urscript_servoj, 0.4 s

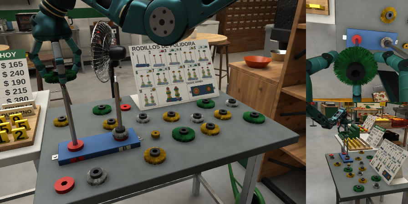R joints -22 50 68 14 -80 161, 624 249 273, 0 0 -100, -72 -69 0, 76, tips 0 -48 152, 37 21 152, -42 24 152. Torso joints 834. Base. Camera 20 446 452, 68 -60 -42, -67 -74 -2
servoj([-0.3861, 0.8666, 1.1833, 0.2420, -1.3922, 2.8041])
rq_move(124)
set_thumb([0.000, -0.048, 0.152])
set_index([0.037, 0.021, 0.152])
set_middle([-0.042, 0.024, 0.152])
set_torso([0.834])
set_base([0.000, 0.000, 0.0000])

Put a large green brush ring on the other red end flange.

servoj([-0.3774, 0.8451, 1.1328, 0.2770, -1.3351, 2.7385])
rq_move(149)
set_thumb([0.000, -0.034, 0.150])
set_index([0.013, 0.014, 0.146])
set_middle([-0.017, 0.013, 0.146])
set_base([0.000, 0.000, -0.0001])
